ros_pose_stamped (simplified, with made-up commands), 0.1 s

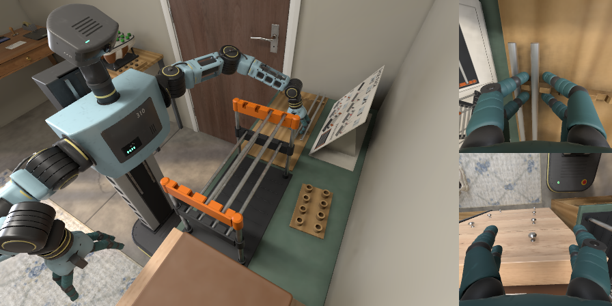R 302 -340 255, 0 0 -100, 0 100 0, 112, tips 19 -66 131, 19 66 131, -19 66 131, -19 -66 131. L 479 583 29, 25 2 -97, -97 -5 -25, 19, tips 19 18 131, 19 -18 131, -19 -18 131, -19 18 131. Base. Camera 707 -274 835, -41 52 -75, 83 55 -7
right_pose: {position: {x: 0.3017, y: -0.3400, z: 0.2550}, orientation: {x: 0.000, y: -1.000, z: 0.001, w: 0.001}}
right_gripper: {position: 0.1117}
right_thumb: {thumb_x: 0.0186, thumb_y: -0.0659, thumb_z: 0.1311}
right_index: {index_x: 0.0186, index_y: 0.0658, index_z: 0.1312}
right_middle: {middle_x: -0.0186, middle_y: 0.0658, middle_z: 0.1312}
right_ring: {ring_x: -0.0186, ring_y: -0.0657, ring_z: 0.1312}
left_pose: {position: {x: 0.4794, y: 0.5830, z: 0.0289}, orientation: {x: -0.719, y: 0.684, z: -0.086, w: 0.094}}
left_gripper: {position: 0.0193}
left_thumb: {thumb_x: 0.0188, thumb_y: 0.0177, thumb_z: 0.1314}
left_index: {index_x: 0.0186, index_y: -0.0177, index_z: 0.1310}
left_middle: {middle_x: -0.0186, middle_y: -0.0181, middle_z: 0.1312}
left_ring: {ring_x: -0.0186, ring_y: 0.0178, ring_z: 0.1310}
base: {forward: 0.0000, left: 0.0000, turn_left: 0.000}

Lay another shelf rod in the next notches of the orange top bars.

right_pose: {position: {x: 0.3017, y: -0.3400, z: 0.2550}, orientation: {x: 0.000, y: -1.000, z: 0.001, w: 0.000}}
right_thumb: {thumb_x: 0.0186, thumb_y: -0.0658, thumb_z: 0.1312}
right_index: {index_x: 0.0186, index_y: 0.0657, index_z: 0.1312}
right_middle: {middle_x: -0.0186, middle_y: 0.0657, middle_z: 0.1312}
left_pose: {position: {x: 0.4797, y: 0.5825, z: 0.0295}, orientation: {x: -0.719, y: 0.684, z: -0.087, w: 0.094}}
left_gripper: {position: 0.0171}
left_thumb: {thumb_x: 0.0188, thumb_y: 0.0148, thumb_z: 0.1314}
left_index: {index_x: 0.0186, index_y: -0.0153, index_z: 0.1310}
left_middle: {middle_x: -0.0186, middle_y: -0.0156, middle_z: 0.1312}
left_ring: {ring_x: -0.0186, ring_y: 0.0153, ring_z: 0.1309}
base: {forward: 0.0001, left: -0.0001, turn_left: 0.000}
